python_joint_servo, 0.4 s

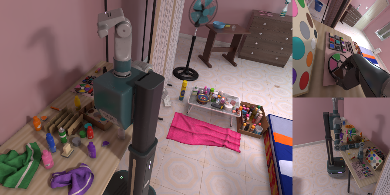R joints -7 39 13 103 3 -107 95, 353 -512 30, 0 1 -100, -27 -96 -1, 16, tips 15 26 124, 15 70 125, 6 44 65, -10 42 58, -22 41 52. Torso joints 700. Base. Camera -438 600 988, 40 -68 -61, -82 -56 9
arm.servo_j([-0.116, 0.687, 0.222, 1.794, 0.056, -1.873, 1.653])
arm.gripper.move(0.016)
arm.move_thumb(0.015, 0.026, 0.124)
arm.move_index(0.015, 0.070, 0.125)
arm.move_middle(0.006, 0.044, 0.065)
arm.move_ring(-0.010, 0.042, 0.058)
arm.move_little(-0.022, 0.041, 0.052)
torso.move(0.700)
base.move(0.000, 0.000, 0.000)

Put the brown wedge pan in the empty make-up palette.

arm.servo_j([-0.116, 0.681, 0.217, 1.782, 0.051, -1.861, 1.657])
arm.gripper.move(0.002)
arm.move_thumb(0.016, 0.032, 0.123)
arm.move_index(0.016, 0.063, 0.123)
arm.move_ring(-0.010, 0.041, 0.058)
arm.move_little(-0.021, 0.041, 0.052)
